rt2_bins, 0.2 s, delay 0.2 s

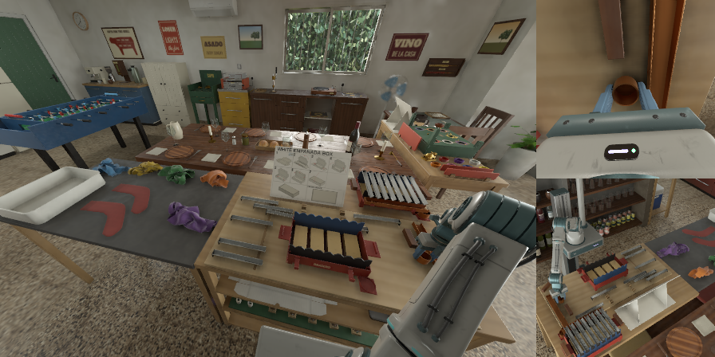R 526 -376 37, 1 1 -100, -2 -100 -1, 43. Base. Camera 10 166 726, 79 16 -59, 20 -98 0

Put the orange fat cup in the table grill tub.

0 111 156 145 128 128 128 186 128 128 128
